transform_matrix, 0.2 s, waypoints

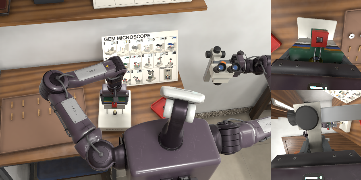R 484 -348 346, 15 99 0, 0 0 -100, 30. L 479 123 156, 0 0 -100, 15 99 0, 104. Base. Camera -357 224 1404, 58 -14 -81, -17 -98 4
right matrix: 0.988 0.000 0.151 0.484 -0.151 -0.004 0.988 -0.348 0.001 -1.000 -0.004 0.346; gripper: 0.030
left matrix: -0.988 0.151 0.004 0.479 0.151 0.989 0.001 0.123 -0.004 0.002 -1.000 0.156; gripper: 0.104
base: 0.000 0.000 0.000

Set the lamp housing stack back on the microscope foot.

right matrix: 0.988 -0.002 0.152 0.483 -0.152 -0.002 0.988 -0.348 -0.001 -1.000 -0.002 0.349; gripper: 0.000
left matrix: -0.988 0.151 0.004 0.477 0.151 0.988 0.001 0.124 -0.004 0.002 -1.000 0.138; gripper: 0.094
